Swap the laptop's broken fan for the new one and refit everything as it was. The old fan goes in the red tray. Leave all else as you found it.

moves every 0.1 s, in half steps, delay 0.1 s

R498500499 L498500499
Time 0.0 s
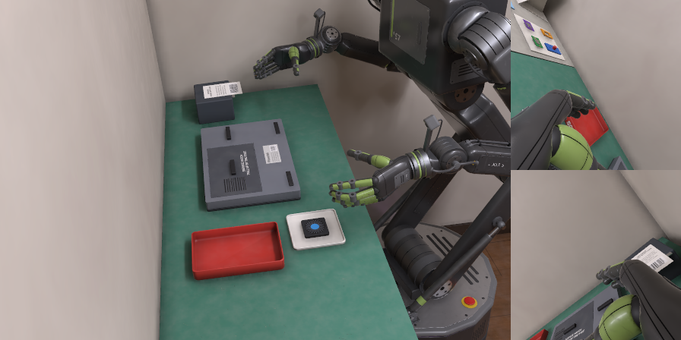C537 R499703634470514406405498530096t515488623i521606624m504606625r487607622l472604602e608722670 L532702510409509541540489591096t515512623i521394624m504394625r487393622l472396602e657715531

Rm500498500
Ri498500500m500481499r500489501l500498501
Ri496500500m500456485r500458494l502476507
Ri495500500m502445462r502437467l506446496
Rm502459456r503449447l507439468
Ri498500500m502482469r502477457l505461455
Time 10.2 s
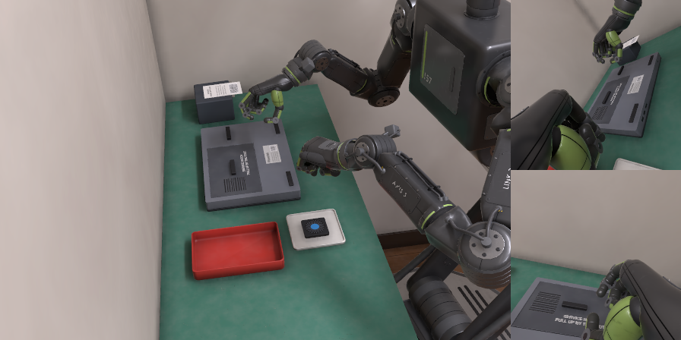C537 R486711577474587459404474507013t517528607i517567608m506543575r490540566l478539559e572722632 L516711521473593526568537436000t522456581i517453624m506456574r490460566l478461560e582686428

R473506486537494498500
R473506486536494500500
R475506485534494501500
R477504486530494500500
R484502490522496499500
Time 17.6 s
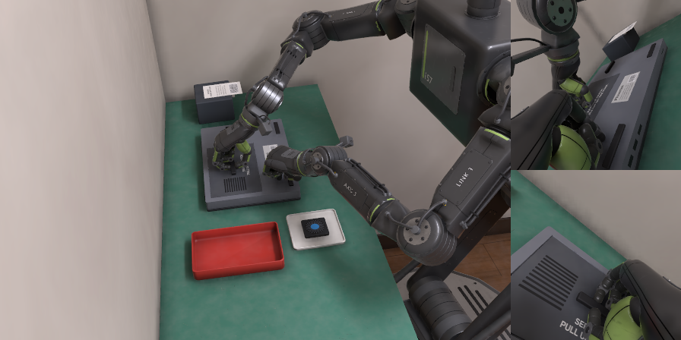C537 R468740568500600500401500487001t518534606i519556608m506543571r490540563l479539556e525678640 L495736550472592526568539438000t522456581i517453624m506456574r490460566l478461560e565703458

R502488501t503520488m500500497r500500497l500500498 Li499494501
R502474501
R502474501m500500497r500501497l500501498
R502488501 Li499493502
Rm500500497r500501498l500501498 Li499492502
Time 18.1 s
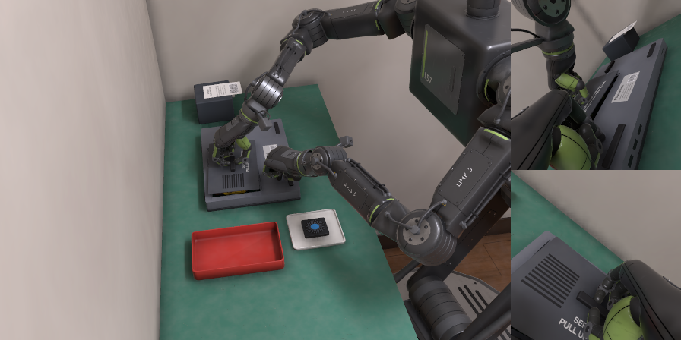C537 R468737568500600500401500487001t518534607i518556609m506543566r490540558l479540553e525676641 L495736550472592526568539438000t522456581i517453624m506456574r490460566l478461560e565703458

hold
hold
Rm500501499r499501499l500501499 Li498492502
L504508495i498491502
L510492491
Rm500501500r500502499 L515468480
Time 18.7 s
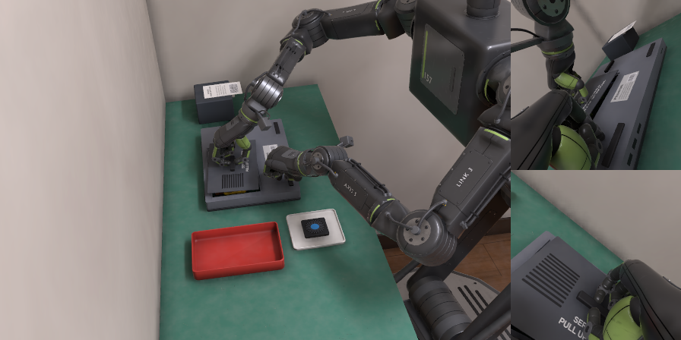C537 R468737568500600500401500487002t518534607i518556609m506544563r490542556l478542551e525676641 L496736550472593526568538437000t522456581i517450625m506456574r490460566l478461560e565703458

L522438467i499495501
L529434447500494500500i500502500
L531446422500486500500i501503499
R504486499 L528464406500482500500
R502470501 L524472400499482502500e553478432
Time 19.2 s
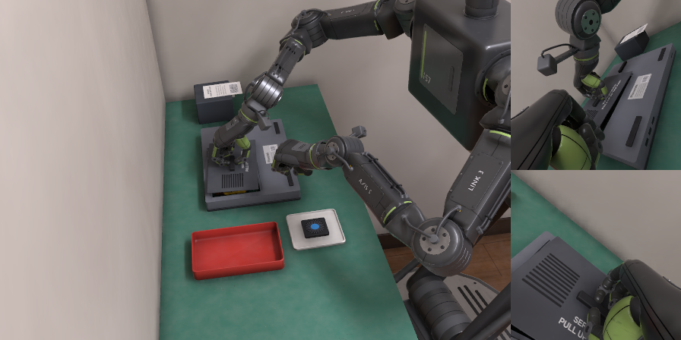C537 R468736568500600500401500487002t518534607i518556609m506545563r490543555l478542550e525676641 L502723536470593524573538443000t522456581i517451625m506456574r490460566l478461560e570699447

R509454511 L524476400500480500500i500501500e557472433
R523444531 L524478398500480500500i500502500
R537452553 L526478401500482500500i500501500
R549474574 L526478401499482502500
R555492585 L524478400499480502500
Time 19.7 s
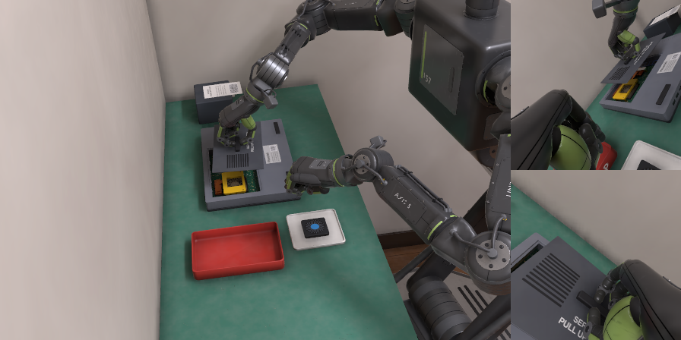C537 R473725576500600500401500487002t518534607i518556609m506545563r490543555l478542550e529671648 L508716508466592518581539456000t522456581i517452624m506456574r490460566l478461560e587692429

R557498587 L524478400500480500500
R557500587 L523480402500482500500
R559498588 L522480400500482500500
R559498588 L524480400500480500500
R557498587 L524478400502480501500
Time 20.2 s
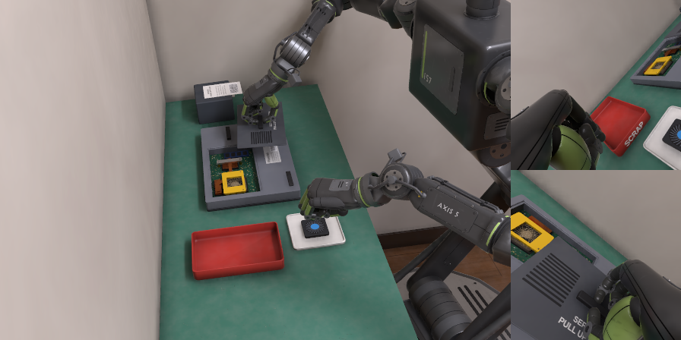C537 R487725598500600500401500487002t518534607i518556609m506545563r490543555l478542550e550661667 L513711484462592512587540470000t522456581i517452625m506456574r490460566l478461560e608679417

R557500587 L524478400501482503500
R559500588t501519487i505479484 L522478400499480502500
R559498588e594440515 L522480400500480500500
R557498587e596442510 L522480400500480500500
R557500587e585444498 L521480403500482500500
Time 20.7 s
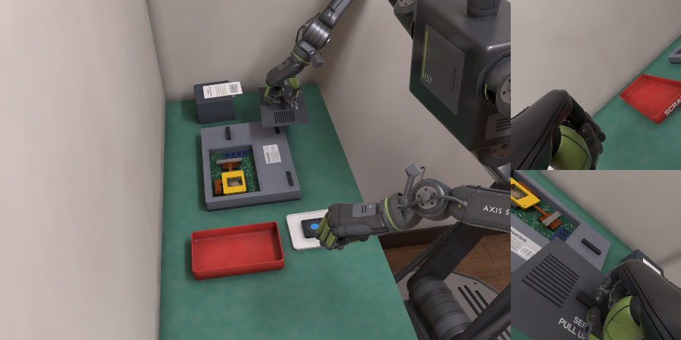C537 R504725624500600500401500487002t518534607i519556609m506545563r490543555l478542550e575645676 L520704454459591505590541488000t522456581i517452625m506456574r490460566l478461560e627660413

R559502588e577442491 L520482412500484500500
R552508581501498498500e561452489 L517486427500486500500
R544518570e541468491 L510490446499490502500
R534532556e525492496 L504494470499494502500
R523546538e514518503 L500498487
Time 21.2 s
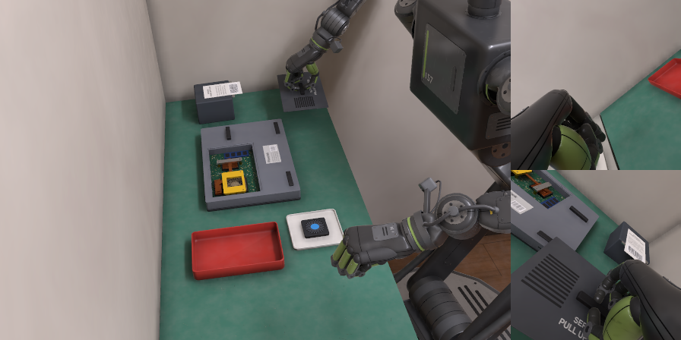C537 R518728645500600500401500486002t518534607i519556609m506545563r490543555l478542550e594632674 L525700434458591500591542500000t522456581i517452625m506456574r490460566l478461560e636645415

R512554521e501538509 L499498497
R504560508e494552511
R499556502e490550509
R499544497
R499530497
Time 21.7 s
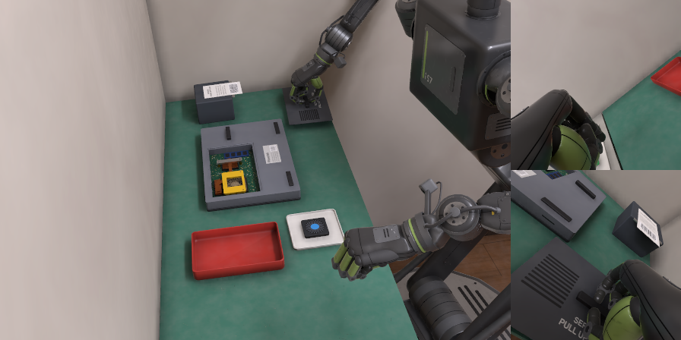C537 R520743649500600499401500486002t518534607i519556609m506545563r490543555l478542550e594641676 L525700434458591500591542500000t522456581i517452625m506456574r490460566l478461560e637645415

R499522497
R500514500
R500506500
hold
hold
hold
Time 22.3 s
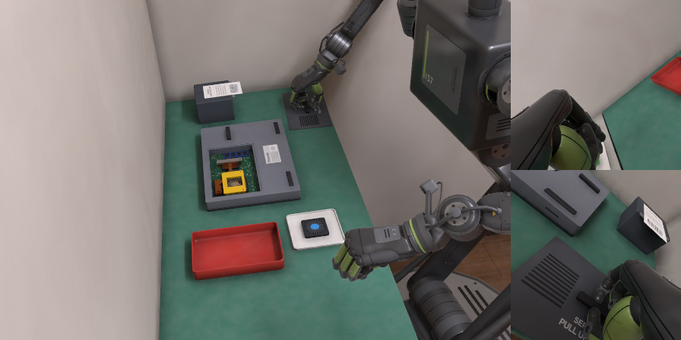C537 R520746649500600500401499486002t518534607i519556608m506545563r490543555l478542550e593646676 L525700433457591500591543500000t522456581i517452625m506456574r490460566l478461560e637645415

hold
hold
L496500501
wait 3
Re494500500
Re487494500
